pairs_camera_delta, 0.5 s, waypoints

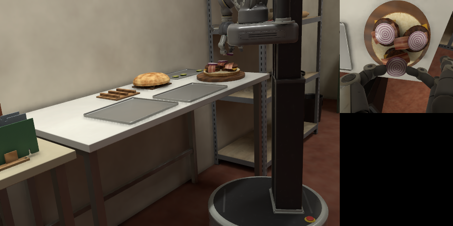R 328 -339 2019, 7 96 28, 57 -27 77, 45, tips 0 -35 158, 30 114 165, 0 33 160, -30 115 165. Base. Camera 1252, -8 -96 -28

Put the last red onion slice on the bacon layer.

position x=+5 y=+6 z=-5 rotation rx=-0.5 ry=+0.3 rz=-0.3 grip=-3 thumb thumb_x=+0 thumb_y=+1 thumb_z=-1 index index_x=+0 index_y=-1 index_z=+1 middle middle_x=+0 middle_y=-2 middle_z=-1 ring ring_x=+0 ring_y=-1 ring_z=+0
